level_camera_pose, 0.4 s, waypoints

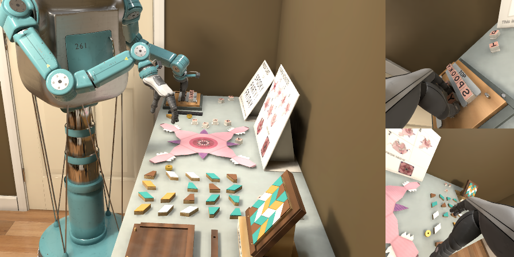R -87 536 1426, 0 100 0, 70 0 -71, 96, tips 15 -12 123, 21 106 124, 4 106 125. L -29 691 2091, 0 100 0, -2 0 -100, 14, tips 15 -27 124, 15 -67 125, 7 -44 63. Base. Camera 733, 1 38 93, 100 -3 0
R478634606500600500570500429096t500500500i500500500m500500500 L493673773500600500498500400014t500500500i500500500m500500500 B500500500

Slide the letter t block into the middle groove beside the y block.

L493671773500600500498500400016t500502500i500498501m499500507
